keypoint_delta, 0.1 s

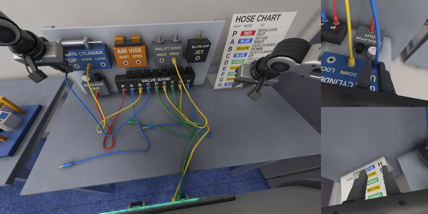R 327 334 377, 11 87 48, -97 0 22, 30. L -351 265 387, -7 85 52, -99 0 -13, 13. Base. Head -7 52. Camera 513, 0 79 62, 100 0 0

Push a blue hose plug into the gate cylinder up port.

R500500500 L498520513513498503487498500 B500500500 E500499
